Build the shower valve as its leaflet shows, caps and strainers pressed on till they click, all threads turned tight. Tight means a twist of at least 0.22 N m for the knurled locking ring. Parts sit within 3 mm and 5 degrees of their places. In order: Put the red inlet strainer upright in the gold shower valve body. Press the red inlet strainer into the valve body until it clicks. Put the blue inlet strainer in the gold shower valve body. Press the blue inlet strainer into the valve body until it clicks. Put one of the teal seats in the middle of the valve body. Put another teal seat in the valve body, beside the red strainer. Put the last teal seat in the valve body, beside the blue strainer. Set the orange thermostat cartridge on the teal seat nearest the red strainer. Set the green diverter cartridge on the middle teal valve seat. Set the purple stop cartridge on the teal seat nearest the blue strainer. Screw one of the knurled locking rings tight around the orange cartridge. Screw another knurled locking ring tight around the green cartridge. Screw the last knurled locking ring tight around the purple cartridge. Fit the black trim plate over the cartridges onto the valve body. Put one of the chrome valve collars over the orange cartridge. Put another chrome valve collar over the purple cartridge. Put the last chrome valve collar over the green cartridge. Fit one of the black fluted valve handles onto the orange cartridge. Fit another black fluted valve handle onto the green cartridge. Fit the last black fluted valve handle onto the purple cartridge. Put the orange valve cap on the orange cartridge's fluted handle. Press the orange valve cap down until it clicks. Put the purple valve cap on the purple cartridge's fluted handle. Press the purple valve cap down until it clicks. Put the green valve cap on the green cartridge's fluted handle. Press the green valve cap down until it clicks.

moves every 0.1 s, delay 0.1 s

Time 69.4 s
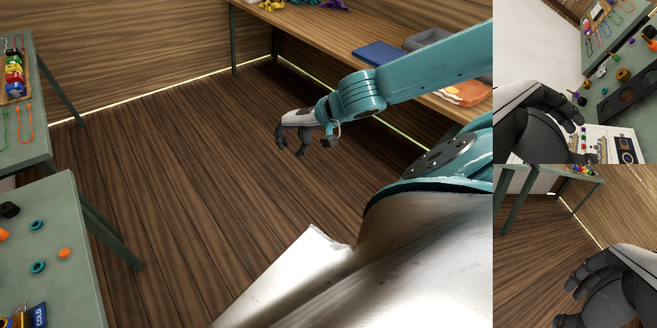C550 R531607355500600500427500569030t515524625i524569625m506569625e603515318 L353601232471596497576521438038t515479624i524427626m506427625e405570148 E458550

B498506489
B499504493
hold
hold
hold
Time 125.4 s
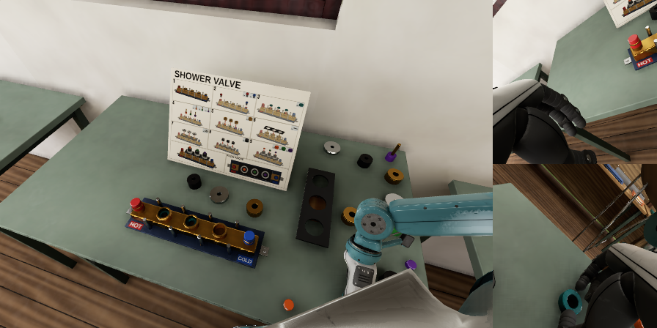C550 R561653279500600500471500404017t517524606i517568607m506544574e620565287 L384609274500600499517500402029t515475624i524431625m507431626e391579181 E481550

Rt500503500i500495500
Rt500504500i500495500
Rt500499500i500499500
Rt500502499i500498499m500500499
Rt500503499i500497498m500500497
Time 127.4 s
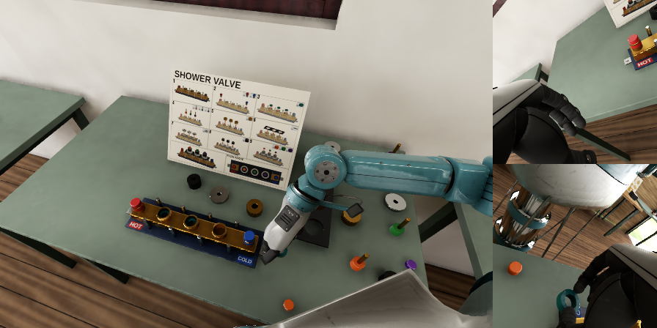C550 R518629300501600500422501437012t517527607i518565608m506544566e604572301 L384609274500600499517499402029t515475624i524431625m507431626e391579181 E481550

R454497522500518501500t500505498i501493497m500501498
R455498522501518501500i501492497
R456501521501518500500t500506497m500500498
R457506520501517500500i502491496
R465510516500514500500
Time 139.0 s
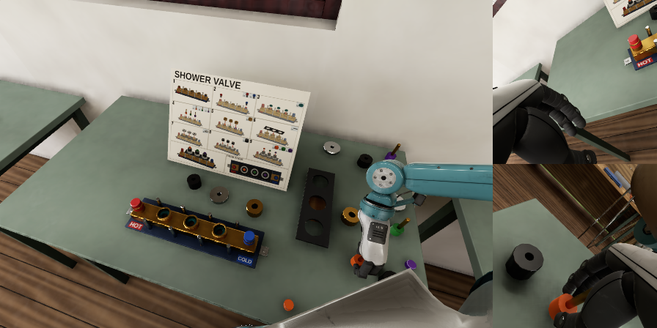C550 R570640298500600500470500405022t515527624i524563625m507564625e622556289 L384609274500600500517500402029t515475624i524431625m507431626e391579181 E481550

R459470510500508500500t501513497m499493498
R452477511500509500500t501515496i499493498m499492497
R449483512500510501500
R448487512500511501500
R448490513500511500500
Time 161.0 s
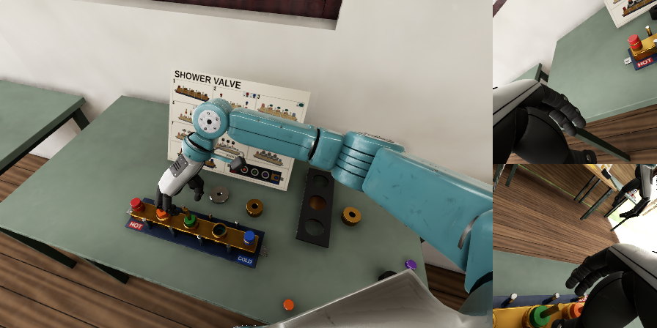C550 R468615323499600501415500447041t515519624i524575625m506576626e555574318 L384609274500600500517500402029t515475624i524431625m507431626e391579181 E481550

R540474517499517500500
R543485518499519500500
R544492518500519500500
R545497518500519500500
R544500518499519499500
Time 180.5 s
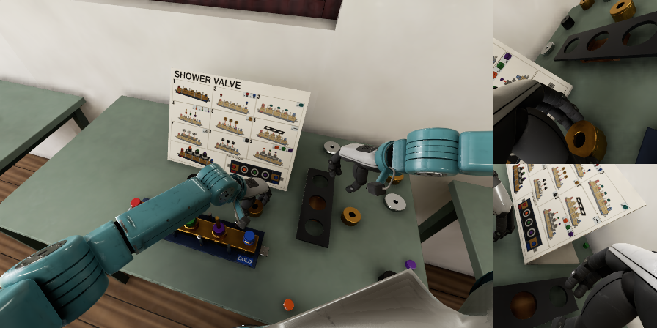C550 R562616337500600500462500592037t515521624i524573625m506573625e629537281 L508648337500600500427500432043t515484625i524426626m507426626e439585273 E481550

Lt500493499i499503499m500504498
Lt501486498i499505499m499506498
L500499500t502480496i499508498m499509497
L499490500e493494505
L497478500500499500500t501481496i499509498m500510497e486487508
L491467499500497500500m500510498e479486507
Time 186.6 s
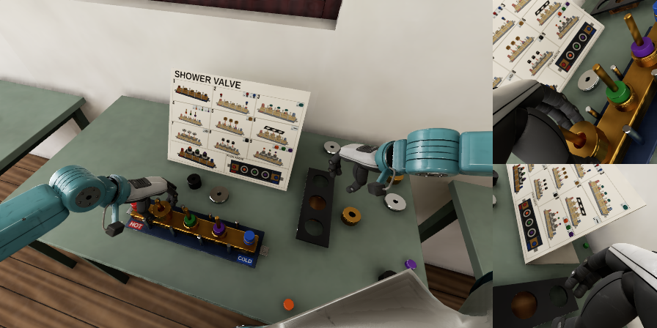C550 R562616337500600500462500592037t515521624i524573625m506573625e629537281 L447635331500600500435500424046t516488624i524427625m506428625e392574254 E481550

L508500532i500497499m500496500
L520500528t501496500i500496500m500496500
L529499515t503501500i500491500m500490500e519500519
L532500501t505508500i500487501m500486500
L527500487
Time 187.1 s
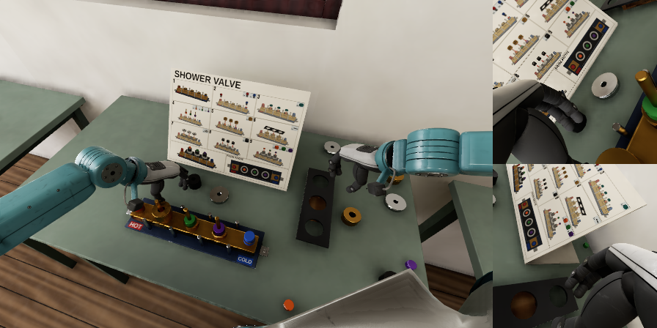C550 R562616337500600500462500592037t515521624i524573625m506573625e629537281 L454635341499600500435500424054t509488624i524420625m506419625e400573263 E481550

L518500475t509512500i500494500
L499501472t508514500
L483503475t504515499
L473502488t499513499
L471502501t496509499
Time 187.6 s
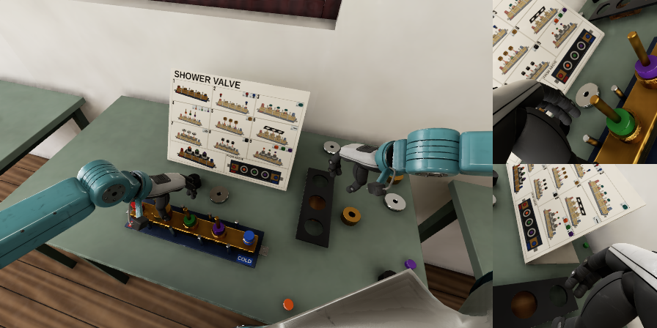C550 R562616337500600500462500592037t515521624i524573625m506573625e629537281 L456635331500600500435500424074t522499624i524411625m506411625e396575259 E481550

L478500514t494503500
L488500523t494499500
L503500526t496493501
L515500523t498490501
L525500512t501489501
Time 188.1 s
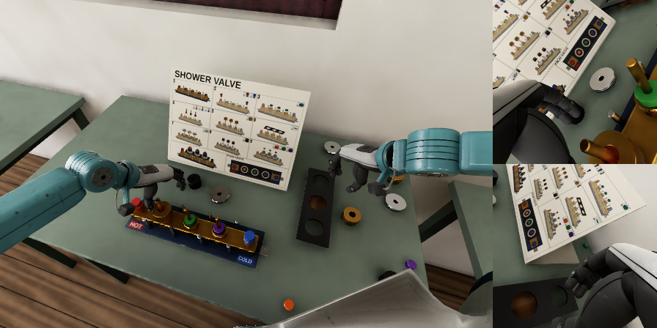C550 R562616337500600500462500592037t515521624i524573625m506573625e629537281 L450636341500600500435500424078t511504623i524411625m506411625e399573263 E481550

L530500499t504489501e511501509
L525501484t507492501
L516501473t510497501
L499502470t509503500
L484503474t506508500
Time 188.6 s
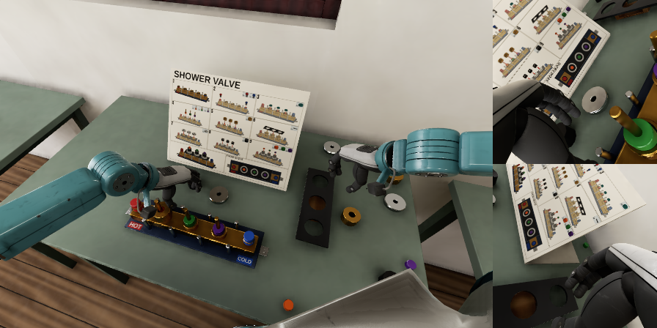C550 R562616337500600500462500592037t515521624i524573625m506573625e628537281 L459635334500600501434500424060t518486625i524411625m506411625e398575261 E481550

L473503486t501510500
L470502500t496511500
L474501515t492509499
L484500526t491504499
L501500529t489497500
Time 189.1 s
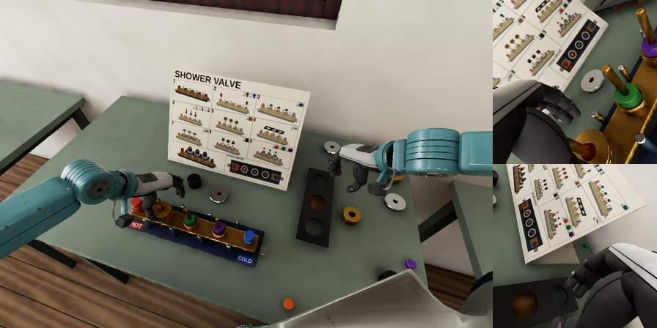C550 R562616337500600500462500592037t515521624i524573625m506573625e629537281 L448636336499600500435499424078t520504624i524411625m506411625e395573259 E481550

L517499525t492494500
L528499513t496493500
R500500500 L531500499t501494501
L525501483t504496501e500502498
L515502472t508499501
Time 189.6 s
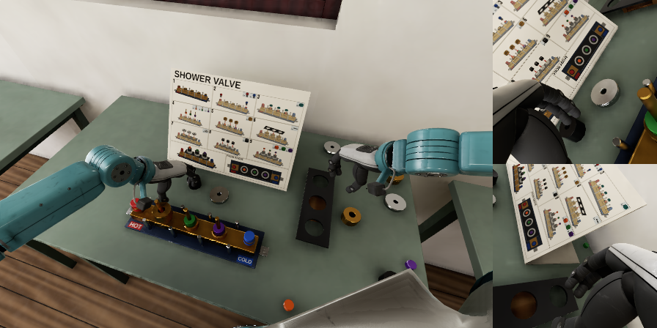C550 R562616337500600500462500592037t515521624i524573625m506573625e629537281 L459636340500600500434500425065t507491624i524411625m506411625e402574264 E481550

L498503469t509504501
L483503472t507509500
L471503485t502512500
L468502500t497512499
L473501516t492508499
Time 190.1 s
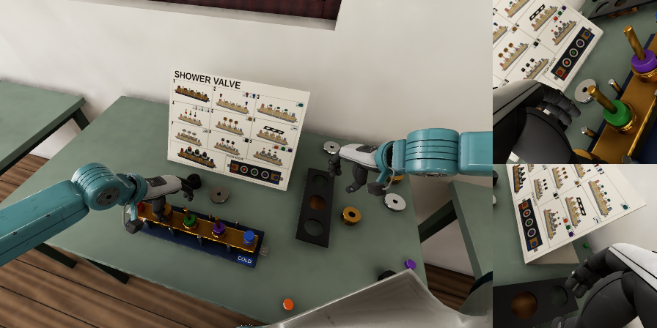C550 R562616337500600500462500592037t515521624i524573625m506573625e629537281 L451636331500600500435500424073t523499624i524411625m506411625e393573257 E481550

L485500527t491502500
L502500529t491498500
L517499525t495495500
L527500512t498494500
L531500498t502494501
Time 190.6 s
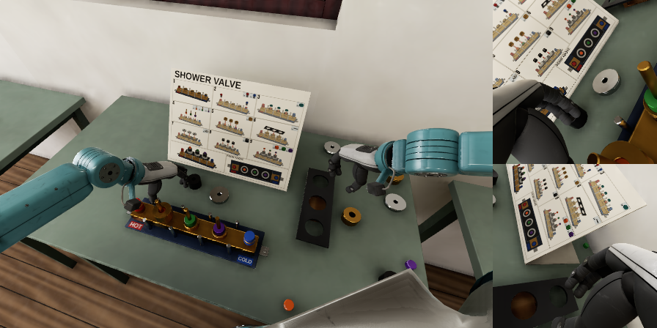C550 R562616337500600500462500592037t515521624i524573625m506573625e629537281 L453636343500600500435500424073t509499623i524411625m506411625e401573265 E481550

L525501483t505496501
L516502471t509498501e490503489
L501502467t513503501
L484503470t513509501
L471504483t508514500
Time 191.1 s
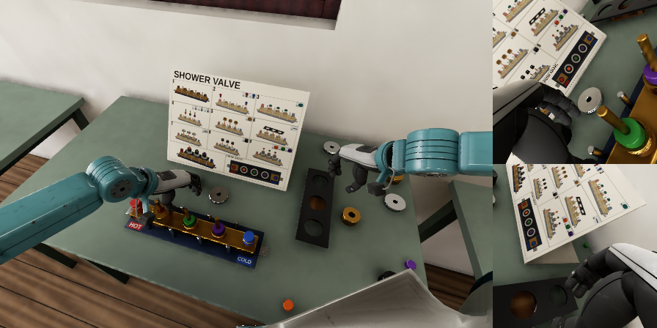C550 R561616337500600500462500592037t515521624i524573625m506573625e628537281 L459636333500600501434501425057t516483624i524411625m506411625e398574262 E481550

L466503496t501516500
L470502495t494517499
L474501490t490523500
L484500491t487518498
Lt492500500
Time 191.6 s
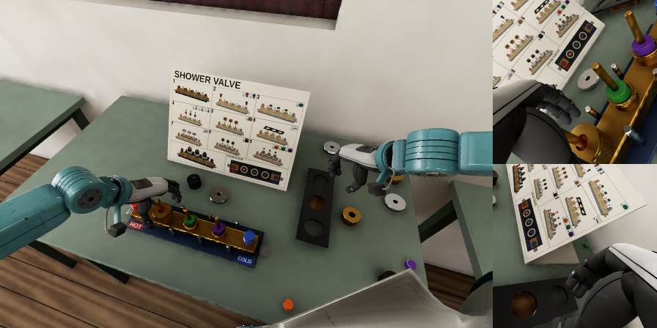C550 R562616337500600500462500592037t515521624i524573625m506573625e629537281 L447636328500600500435500424078t521504624i524411625m506411625e390572253 E481550

Lt494493500
Lt497491501
Lt499497500i500503500m500503500
Lt500494500i500505500m500505500
Lt500494500i500505500
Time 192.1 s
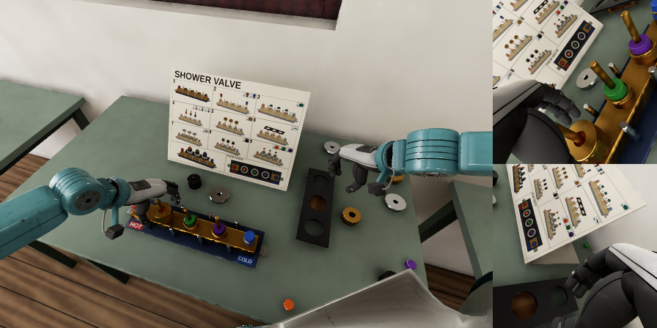C550 R562616337500600500462500592037t515521624i524573625m506573625e629537281 L447636328500600500435500424068t515496624i524414625m506413625e390572253 E481550

Lt500494500i500505500m500505500
Lt500494500i500505500m501505500
Lt500495500i500505500m501505500
Lt500495500i500505500m500505500
Lt500495500i500505500m500505500
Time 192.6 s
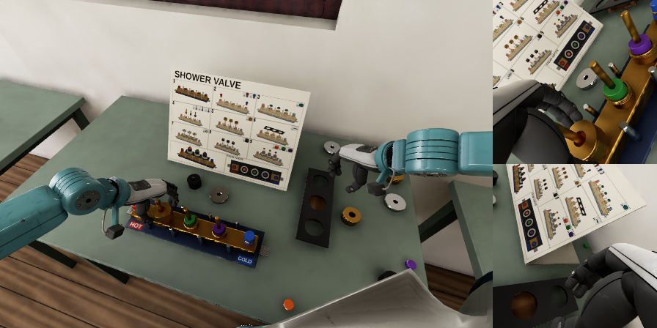C550 R562616337500600500462500592037t515521624i524573625m506573625e629537281 L447636328500600500435500424052t516488624i524421625m507420625e390572253 E481550

Li500505500m500505500
Lt499496500i500505500m500505500
Lt499496500i500499500m500505500
Lt499500500i500499500m500499500
Lt501487498i499507499m500506498
Lt502473494i499515497m499513496
L500500500500502500500t503463488i498520495m499519493
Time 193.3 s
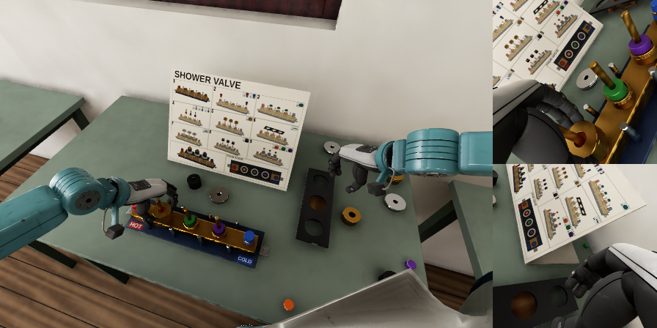C550 R562616337500600500462500592037t515521624i524573625m506573625e629537281 L447636328500600500435500424042t515482624i524425625m507425625e390572253 E481550

L500500500500510500500t503465489m499518494
L500500500500519500500t503464488i498521495m500519494
L500500500500524500500
L500500500500526500500t498464488
L501500498500527500500
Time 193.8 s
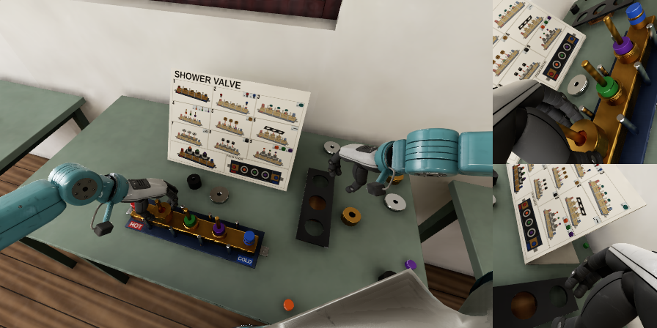C550 R562616337500600500462500592037t515521624i524573625m506573625e629537281 L446636328500600500417500445039t521480624i524425625m505428625e392570257 E481550

L502500497500525500500
L502500497500516500500t493465488
L502500497499508500500
Lt489465487m501515494
hold
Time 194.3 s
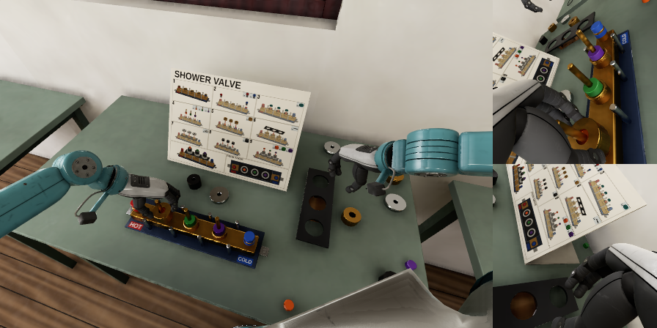C550 R562616337500600500462500592037t515521624i524573625m506573625e629537281 L446636329500600501405500469038t524480624i524425625m505429625e395571260 E481550

R502500500t500496500i499503500m500504500 Lt496474493i499516497m501511496
R511502504500503500500t500491500i499509500m500510500 L501500496t496491499i500506499m501504499
R522505510500507500500t500489500i500510500m500511500 Lt500501500i500499500m500499500
R533509516500511500500 Lt499501500i500499500m500499500
R542511519500514500500 Lt500502500i500498500m500499500
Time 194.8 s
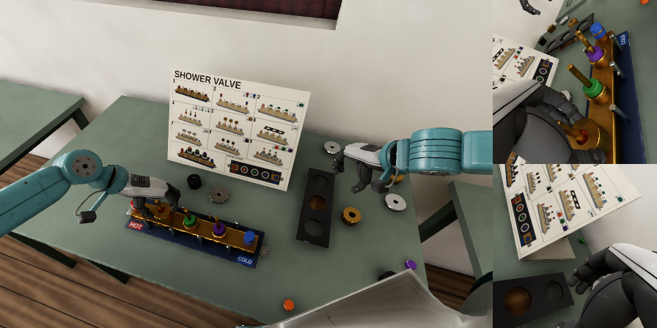C550 R566617339500600500466500594052t515514624i524581625m506581625e629535280 L446636328500600500405500469040t525481624i524424626m505428625e395571260 E481550

R547512522500516500500 Lt500502500i500498500m500499500
R549513524500516500500 L500498499t499506500i500495500m501495500
R549514524500516500500 L500489501500499501500t495507500i500494500m502491500
R548514523500516500500 L499477504501498501500t493505500i500497500m502491499
R548515523500516499500 L499463503t493502500m501496500e489481501
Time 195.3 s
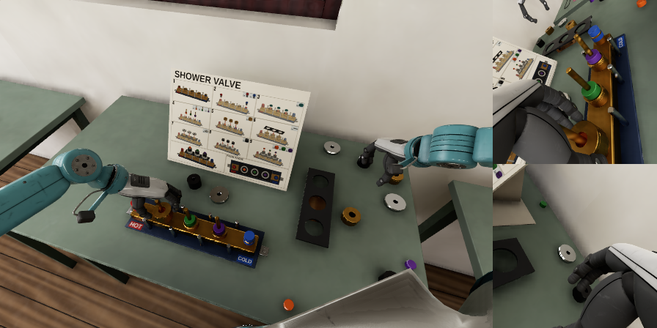C550 R593624352499600499497501600059t515510624i524584625m506584625e629534280 L447633328499600500405499469055t522488624i524418626m506419625e394569261 E481550

R547516523501516499500 L498453500500498500500e486476500
R545516523501515500500 L492451492499495500500m500501500e481475491
R542517521500514500500 L484454485500492499500t499500500e476477481
R532516515500511499500 L474465476500487499500
R520514510500507499500 L467478470500483500500
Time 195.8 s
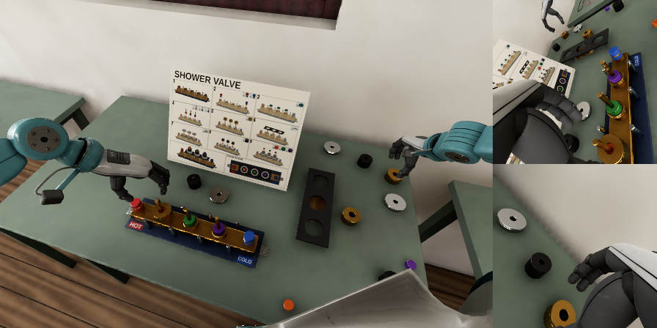C550 R617633364499600499524501597059t515510624i524584625m506584625e628545282 L442609324499600501408500460057t516489624i524418626m506417625e382556252 E481550

R510508505 L465489468499481500500t499499500
R503503502 L465496468499481499500
L465501468500482499500
L464504468500482500500
L464506467499481500500
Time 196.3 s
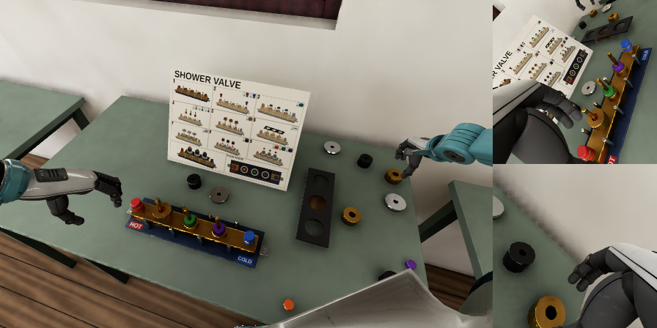C550 R621636366500600500528501596059t515510624i524584625m506584625e627547283 L423605307499600501427500431056t515489624i524418626m506417625e371551226 E481550

L464508467499481500500
L465510468500481500500
L465511468500482500500
L465511468500482500500
L465511468500481500500
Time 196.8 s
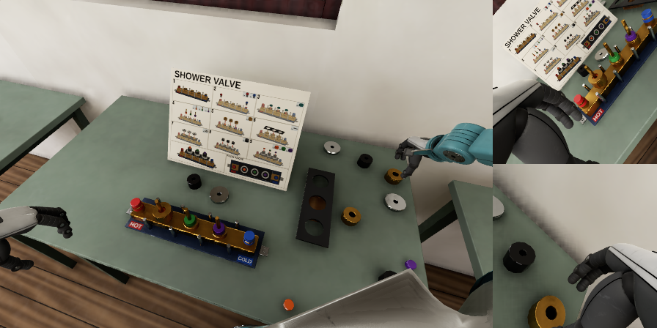C550 R621636366500600500528500596059t515510624i524584625m506584625e627547283 L403610290499600500456500410056t515489624i524418626m506417625e370542201 E481550

L465511469500482500500
L468510470500483500500
L474508477500486500500
L482506484499491500500
L490503492499495500500
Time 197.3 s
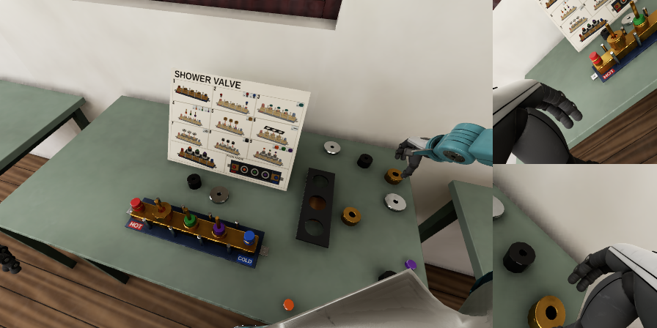C550 R621636366500600500528500596059t515510624i524584625m506584625e627547283 L388615276500600501482501402056t515489624i524418626m506417625e373534189 E481550

hold
hold
hold
R500507500 L500500500
R500514500501500500500
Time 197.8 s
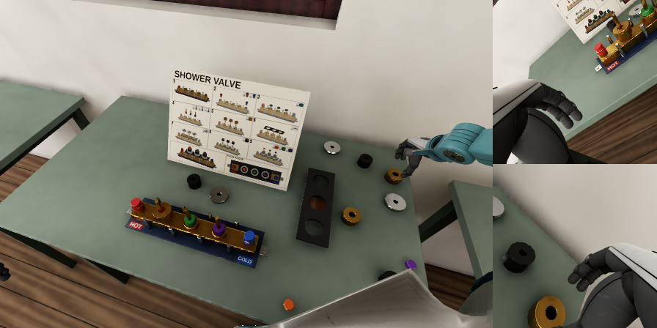C550 R621636366500600500528500596059t515510624i524584625m506584625e627547283 L386615274500600500487500401056t515489624i524418626m506417625e374533187 E481550

R500519500
R500521500
R500519500
R500515500
R500508500
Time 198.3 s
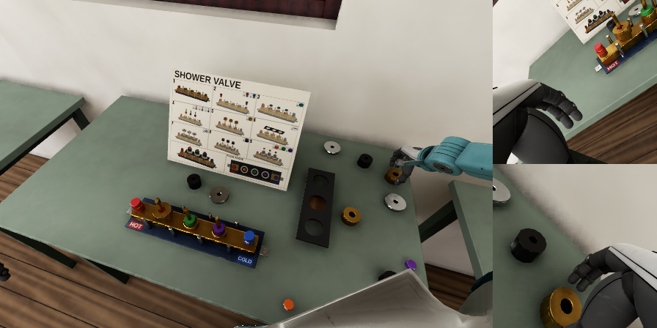C550 R621646366500600500528500596059t515510624i524584625m506584625e625554284 L386615273500600500487500401056t515489624i524418626m506417625e374533187 E481550

hold
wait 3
Rt500507500i500494500m500495500
hold
Rm500495500
Rt500504500i500495500m500495500
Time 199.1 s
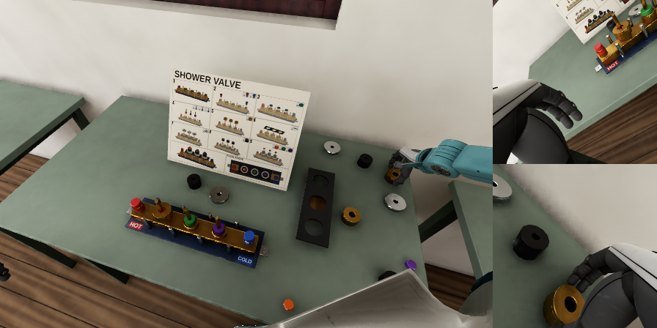C550 R621647366500600500528500596051t515514624i524579625m506581625e624556284 L386615273500600500487500401056t515489624i524418626m506417625e374533187 E481550

Rt500503500i500495500m500495500
Rt500504500m500495500
Rt500499500i500501500m500495500
Rt500503500i499499500m500499500
Rt500511499i499495500m500497499
Rt501519497i499492499m500494498
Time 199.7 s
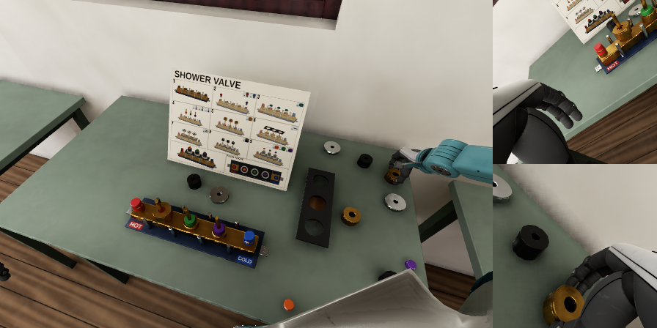C550 R621647366500600500528500596044t515516624i524576625m506575625e624556284 L386615273500600500487500401056t515489624i524418626m506417625e374533187 E481550

R500494500i499492499m500493498
R498483500t501519496i499490498m500490497
R491472498500498500500
R479464494500494500500
R468463490500491500500
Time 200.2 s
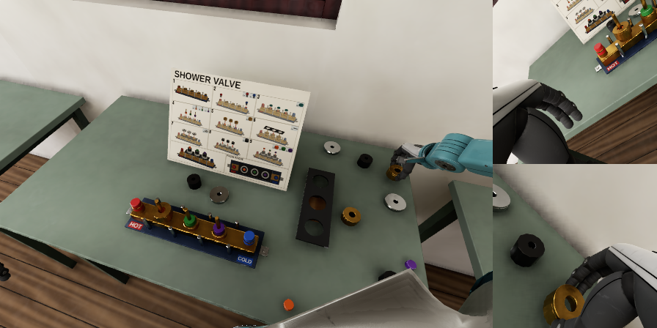C550 R619639365500600500526500597041t515519624i524574625m507575625e627547283 L386615273500600500487500401056t515489624i524418626m506417625e374533187 E481550

R459468488500488500500
R453474487500486500500
R451479487499486500500
R450482486499486501500
R449485486500485501500
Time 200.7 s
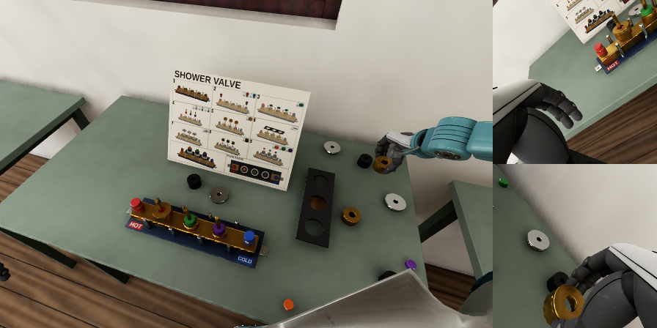C550 R598625359501600501506499600040t515519624i524574625m507575625e629539281 L386615273500600500487500401056t515489624i524418626m506417625e374533187 E481550

R449487486500485500500
R448489485500485500500
R448489485500485501500
R448490486499485501500
R448491486499485500500
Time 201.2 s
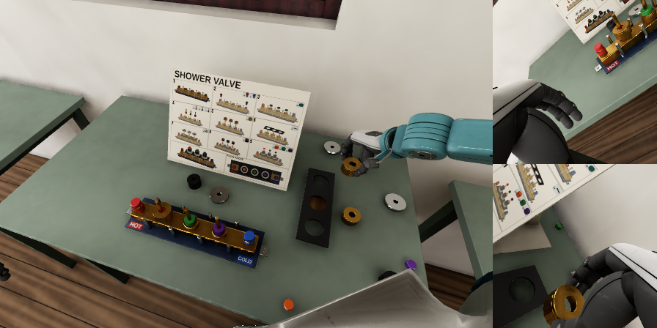C550 R567617351500600501475499597040t515519624i524574625m507575625e627546284 L386615273500600500487500401056t515489624i524418626m506417625e374533187 E481550

R447492485500485500500e488528514
R447491485500484501500e484527517
R448491485500484501500e479528519
R448491485500485500500e476529521
R448491486500485500500
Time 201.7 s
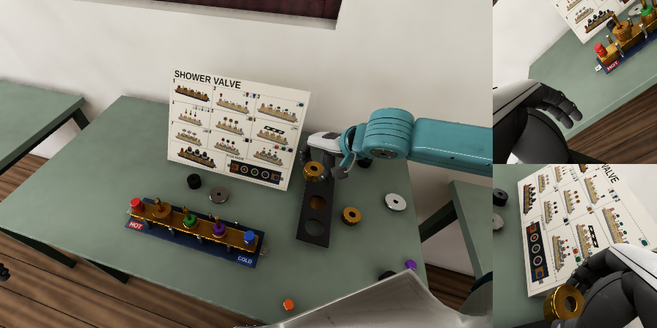C550 R542613344500600500451500587040t515519624i524574625m507575625e620558291 L386615273500600500487500401056t515489624i524418626m506417625e374533187 E481550

R447491486499485500500
R448491485499485500500
R448491485500485501500
R448491485500485501500
R448491486500485500500t502519496
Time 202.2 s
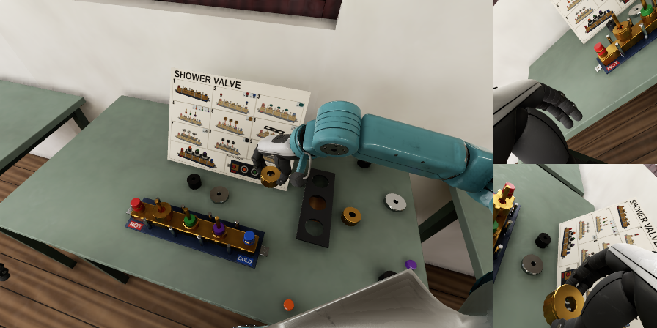C550 R511608335500600500427500568040t515519624i524574625m507575625e597574306 L386615273499600500487500401056t515489624i524418626m506417625e374533187 E481550

R447492486500485500500
R447493485500485501500
R448493485500485501500
R449494486500485500500
R450497486500486500500
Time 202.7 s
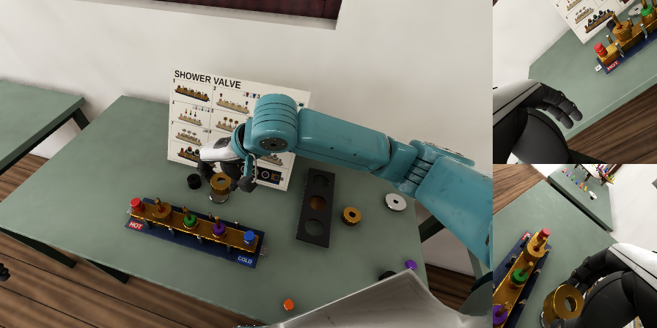C550 R485604328500600500412500548040t515519624i524574625m507574625e576577314 L386615273499600500487500401056t515489624i524418626m506417625e374533187 E481550

R457500488500488501500e462497506
R469504491500491501500
R482505495500495501500
hold
hold
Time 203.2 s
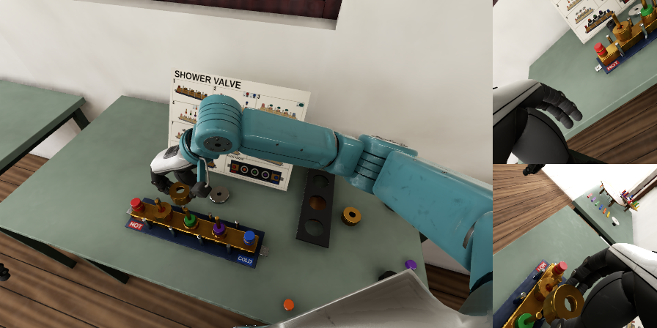C550 R465605322500600500404500529040t515519624i524574625m507574625e558577316 L386615273500600500487500401056t515489624i524418626m506417625e374533187 E481550

hold
hold
R500510500
R500522499
R501533499
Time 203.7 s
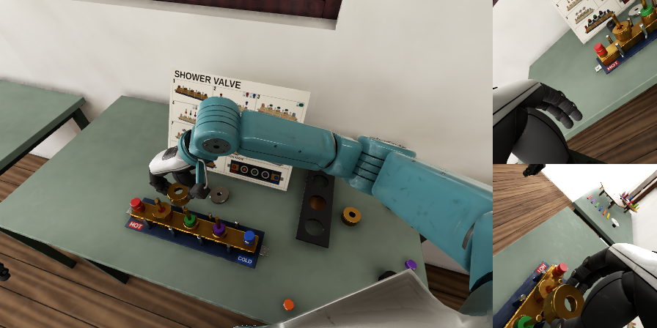C550 R465608322500600500404500530040t515519624i524574625m507574625e559579315 L386615273500600500487500401056t515489624i524418626m506417625e374533187 E481550

R501538499
R501539499
R501536500
R501531500
R500524500
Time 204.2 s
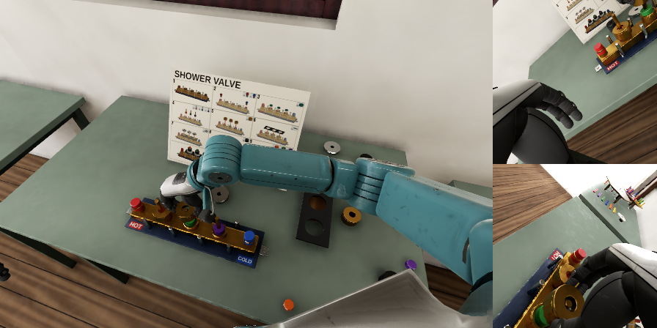C550 R466628322500600500404500530040t515519624i524574625m507574625e561586309 L386615273500600500487500401056t515489624i524418626m506417625e374533187 E481550

R501515499
R501507498
R500504499
R499502501
R499501502
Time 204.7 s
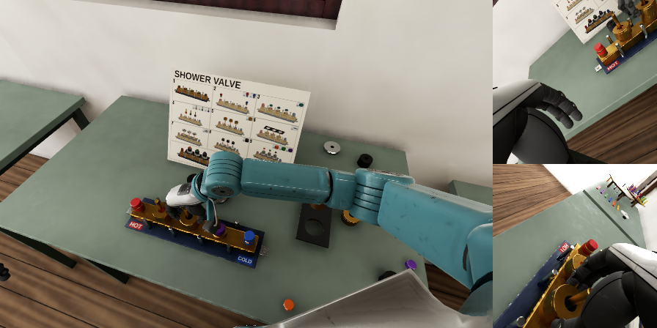C550 R466634322500600500404500530040t515519624i524574625m507574625e561588308 L386615273500600500487500401056t515489624i524418626m506417625e374533187 E481550

R499500502
R499500500
R499500499
R500500498
R501500499
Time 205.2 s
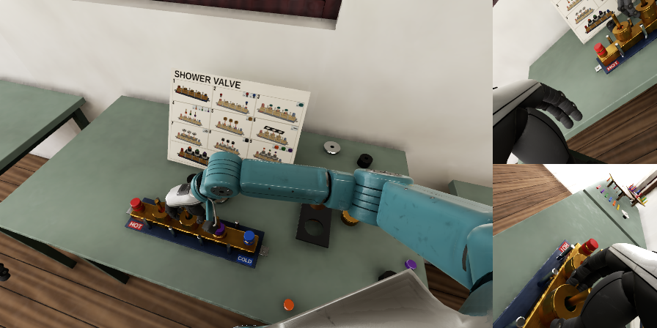C550 R466634322500600500404500530040t516518624i524574625m507574625e561588308 L386615273500600500487500401056t515489624i524418626m506417625e374533187 E481550

R502500500
R502500502
R501501501
R500502501
hold
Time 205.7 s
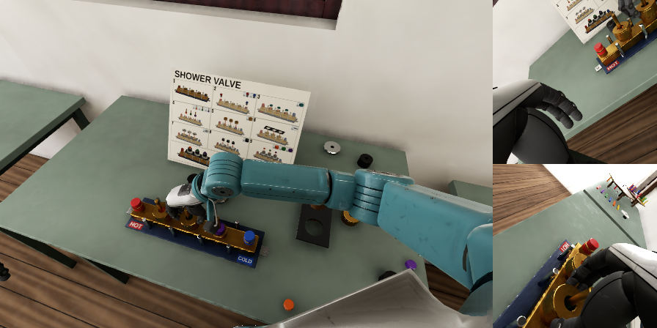C550 R466635322500600500404500530040t516519624i524574625m507574625e561588308 L386615273500600500487500401056t515489624i524418626m506417625e374533187 E481550

R500503500500503499500
R500503500500519499500
R500503501500537500500m499492498
R500503500501546500500
R500503501501548500500e473519474
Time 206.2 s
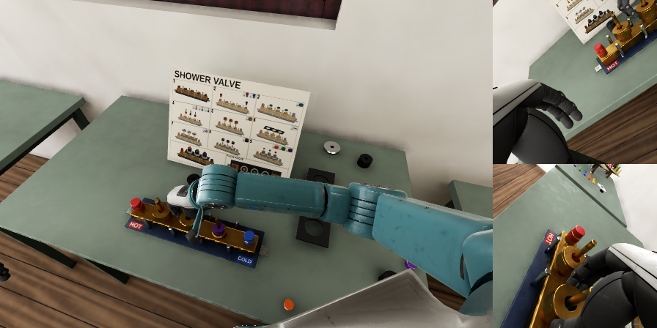C550 R466635322500600500421500561040t516518624i524574625m506574625e559593303 L385615274500600500487500401056t515489624i524418626m506417625e374533187 E481550

R501503501500548500500
R501503501500545500500
R501503500500529499500
R501502500501511499500
hold
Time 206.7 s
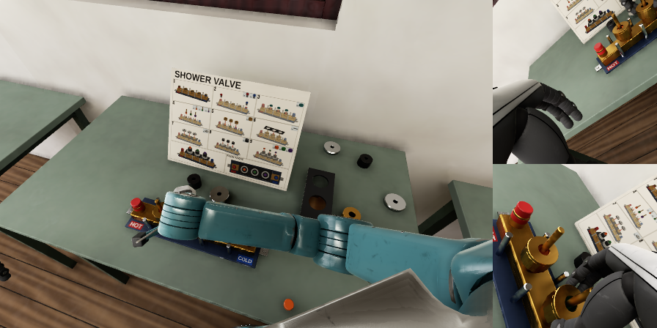C550 R466635322500600500477500597040t515518624i524574625m506574625e544600291 L386616274500600500487500401056t515489624i524418626m506417625e374533187 E481550

hold
R500502502t501514498i499493499m500494499
R498502505t500505500i500498500m500498500
R488502510t500499500i500501500m500501500
R477502516i500503500m500502500
R478502525t501503499i500504500m500504500
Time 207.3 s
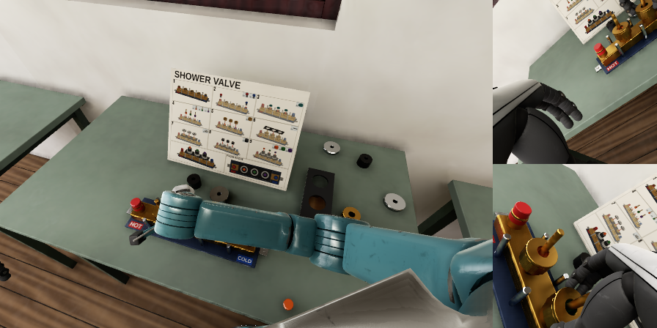C550 R463635323500600500477500597045t514512625i524572625m506573625e541599292 L385615274499600500487500401056t515489624i524418626m506417625e374533188 E481550

R489502532t500506500i500504500m500504500
R506501532t497502500i500506500m500506500e504491515
R518500526t495494500i500511500m500511500
R527500514t492489499i500511500m500511500
R528500499t491487499
